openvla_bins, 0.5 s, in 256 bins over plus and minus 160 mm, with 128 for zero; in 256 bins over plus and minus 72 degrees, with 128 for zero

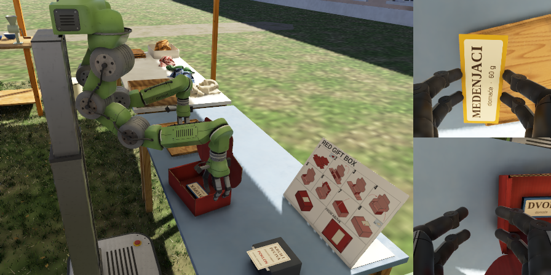R 35 205 1214, -3 90 44, -49 -40 77, 36, tips 18 -26 146, 18 26 147, -18 26 147, -18 -26 146. L -120 -36 1686, -2 89 46, -17 -45 88, 52, tips 18 34 146, 18 -34 146, -18 -34 146, -18 34 146. Base. Camera 848, 3 -89 -45

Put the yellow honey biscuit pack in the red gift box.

128 128 128 128 128 128 74 128 128 128 128 128 128 128 128 128 128 128 128 100 178 25 126 181 154 76 128 128 128 128 128 128 128 128 128 128 128 128 128 128 128
